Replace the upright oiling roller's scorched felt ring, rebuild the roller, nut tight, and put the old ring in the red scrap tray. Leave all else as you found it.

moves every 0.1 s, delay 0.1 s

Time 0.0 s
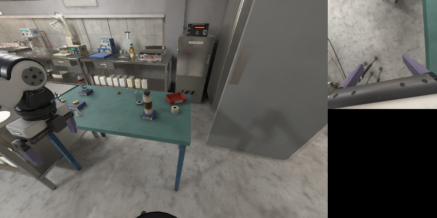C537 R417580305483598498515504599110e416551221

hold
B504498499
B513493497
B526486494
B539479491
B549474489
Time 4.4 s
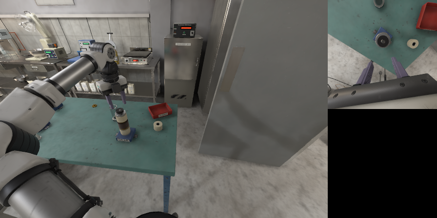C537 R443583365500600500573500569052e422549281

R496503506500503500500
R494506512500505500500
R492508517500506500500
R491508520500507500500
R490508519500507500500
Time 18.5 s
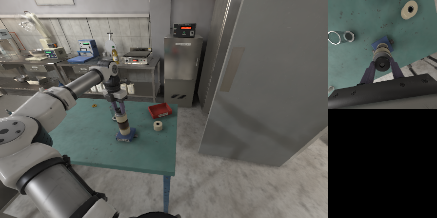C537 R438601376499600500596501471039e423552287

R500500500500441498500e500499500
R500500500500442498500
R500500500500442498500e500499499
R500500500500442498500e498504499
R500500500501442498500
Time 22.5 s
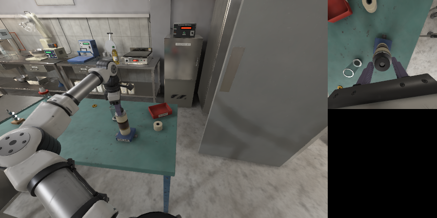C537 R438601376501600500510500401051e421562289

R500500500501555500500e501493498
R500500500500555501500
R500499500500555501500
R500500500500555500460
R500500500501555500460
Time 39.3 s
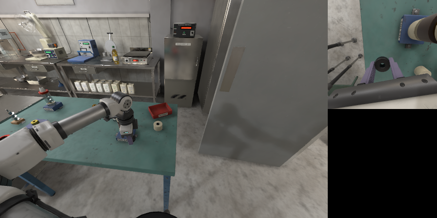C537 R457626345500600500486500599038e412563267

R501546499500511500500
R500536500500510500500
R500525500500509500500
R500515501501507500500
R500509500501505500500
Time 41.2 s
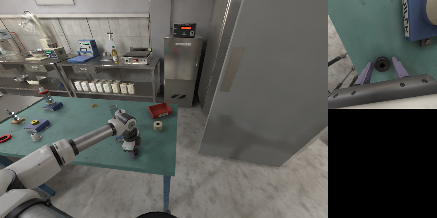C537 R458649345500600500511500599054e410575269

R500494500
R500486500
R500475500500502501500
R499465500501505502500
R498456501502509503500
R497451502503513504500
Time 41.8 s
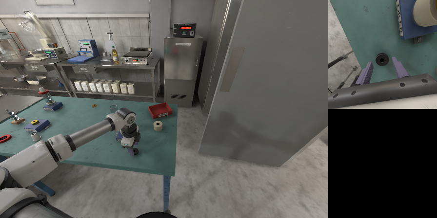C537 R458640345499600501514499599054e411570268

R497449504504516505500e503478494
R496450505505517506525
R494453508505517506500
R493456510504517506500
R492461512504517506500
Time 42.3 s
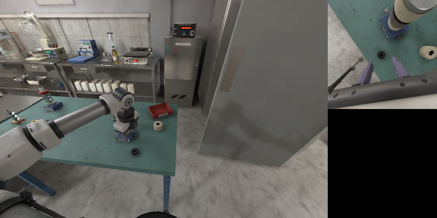C537 R456614347491599510541495591054e413558265

R491465514505517506500
R488471516505517506500
R487476519505517506500
R486483522504517506500
R484489525505517507500
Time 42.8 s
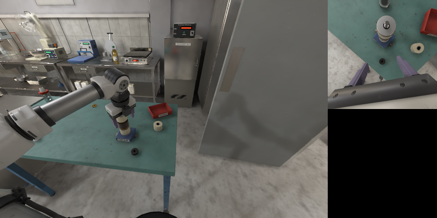C537 R450597355485597521567494574079e415552265

R482498528505517507500
R481508530505517506500
R483521530504515505500
R485531528504513505500
R490533522503509503500
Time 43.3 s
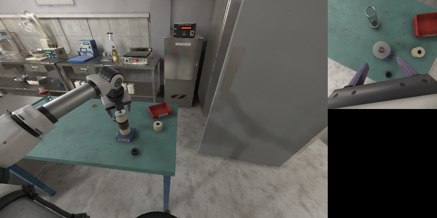C537 R440600370483593534587498549079e414559269

R493530515502506502500
R496522510
R497515506
R499507503
R500503501
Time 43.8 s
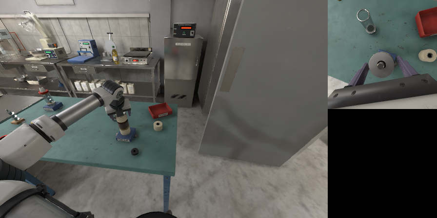C537 R437611377483591537591500542079e413564271

hold
R500500500500500500470
hold
hold
hold
hold
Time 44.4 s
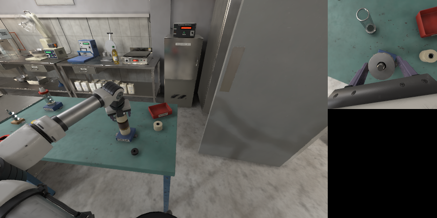C537 R437612377483591537591500542071e413565272

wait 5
R499500499
hold
hold
R499496499
R499491499
R499481499
R500471499
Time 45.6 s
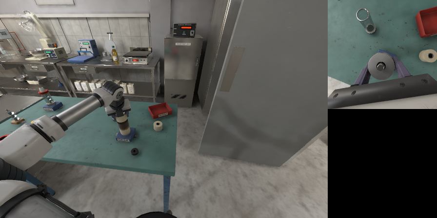C537 R437611377483591537591500542059e413564271

R500465499
R500460499
R499460499
R498466498
R491474493500498500500
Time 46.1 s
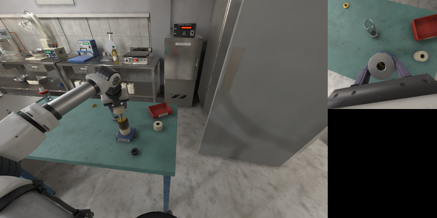C537 R437595377483591537591500542059e415556272

R482477486500496500500
R471485477500495500500
R465496471500494500500
R462511470500494500500
R464521471500494500500e489517467
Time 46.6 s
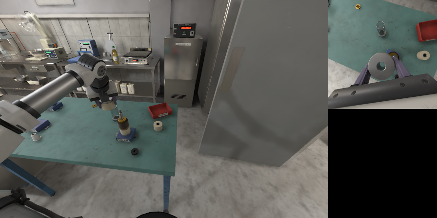C537 R426586368481591536588500548059e414553262

R468532474500494500500
R473540478500494500500
R479546483500494500500
R484548488500495500500
R489550491500495500500
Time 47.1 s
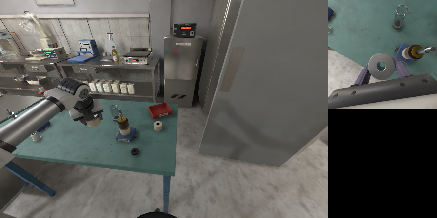C537 R411603355477591534582499557059e409563247

R492552493500496500500
R494552495500496501500
R497552497500497500500
R498549498500497500500
R499545499
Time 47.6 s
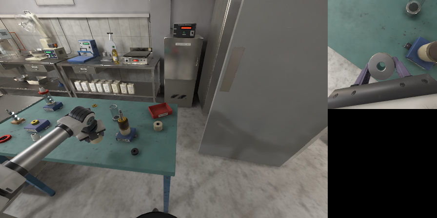C537 R407630352474591532578500563059e407576244

R500534500500498500500
R501524500
R500516500
R500512500
R500506500
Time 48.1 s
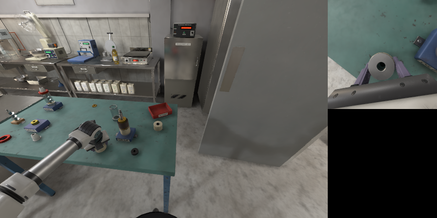C537 R407647352474591532576500565059e407584245

hold
hold
R500503500500500500520
R500501500
hold
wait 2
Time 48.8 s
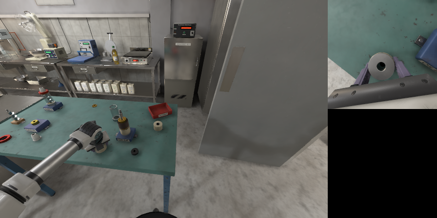C537 R407647352474591531576500565066e407585245

hold
hold
hold
R500494500
R500486500
R500472500500501500500
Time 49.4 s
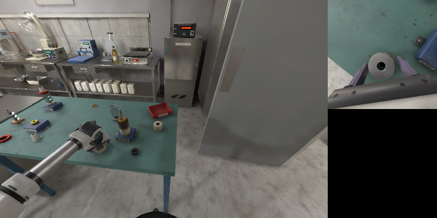C537 R407646352473591532576500565079e407584245

R502461500500502500500
R504452502500504500500
R508449504500505500485
R515449507500506500500
R522452510500507500500
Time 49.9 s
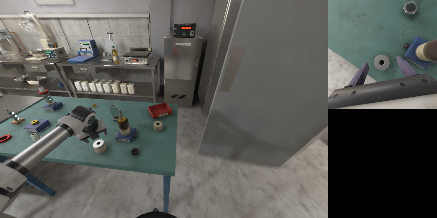C537 R409624353475591533580500560078e407574244

R531459515501508500500
R538467518501509500500
R544478521500508500500
R547488523500508501500
R544500526501507500500
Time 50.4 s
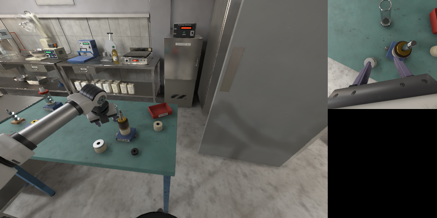C537 R430606363480591537588500547064e410563257

R537510528501506500500
R518519526500504500500
R502523522
R493520515
R495513510
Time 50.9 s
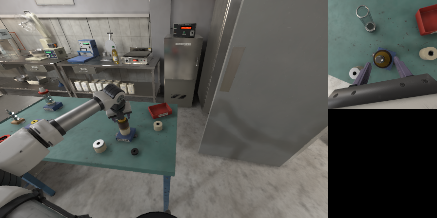C537 R438614374482591538591500542064e412565269

R498506505
hold
hold
R499500500500500500470
hold
R500500500
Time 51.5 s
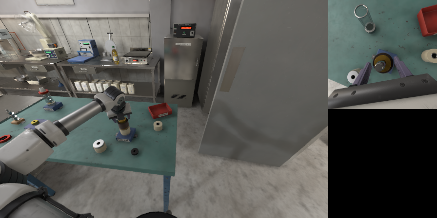C537 R437616376482590539591500542064e412567271

hold
hold
hold
hold
hold
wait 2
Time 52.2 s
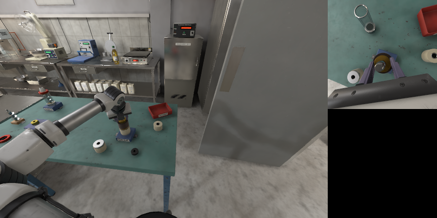C537 R437616376482590539591500542043e412567271

R500495500
R500489500
R500479500
R500471500
R500464499
R500461499
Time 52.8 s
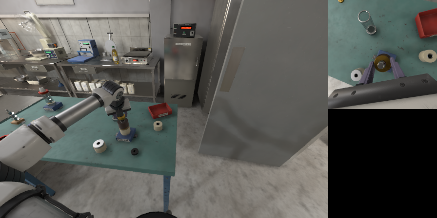C537 R437609376482591539591500542043e413564271

R499462499
R497466500
R487470500500498500500
R474474500500497500500
R460485499501495500500
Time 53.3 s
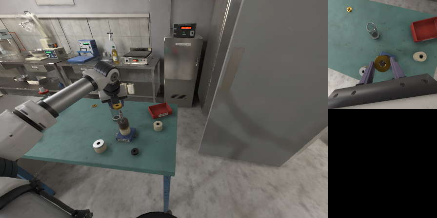C537 R435590376482591538590500543043e415555271

R451498498501495500500
R449513498500495500500
R453523499500495500500
R459533500500494500500e493521496
R466539499500495500500e493524496
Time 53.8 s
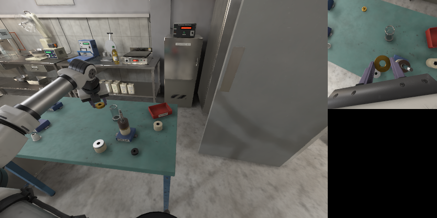C537 R412591375479591537587499550043e413558266

R474545499500495501500
R480548499500496501500
R486550500500496500500
R489551500500497500500
R493552500500497500500
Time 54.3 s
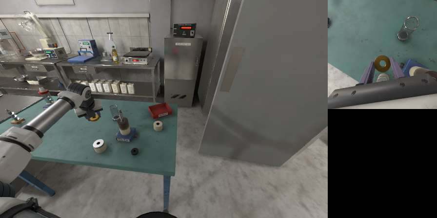C537 R399615375476591535582500557043e410570264

R495551499501497500500
R498549500
R499544500500498500500
R500534500
R500524500
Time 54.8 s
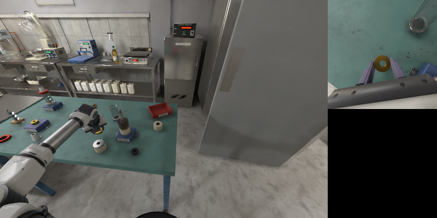C537 R397640375475590534579499561043e409583264

R500516500
R500512499
hold
hold
R500505500
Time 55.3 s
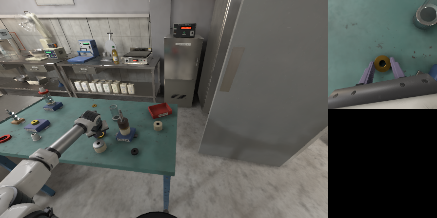C537 R396648375474590534579500561043e409587265

hold
R500505500500500500522
R500503500
R500501500
hold
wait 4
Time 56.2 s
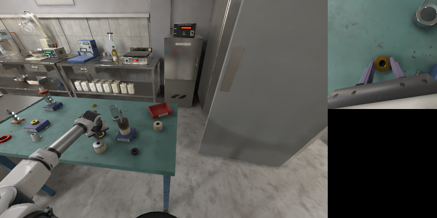C537 R396648375474590534579500561043e409586265

hold
hold
hold
hold
R500494500
R500486500
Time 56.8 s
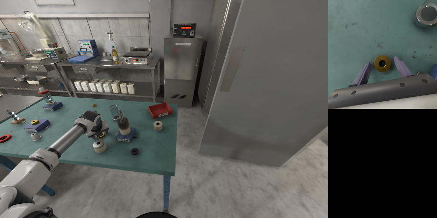C537 R397648375474590534579500561065e409586265

R500472500
R501461500500501500500
R502451500501502500500
R504447500501503500500
R507445500501504501500
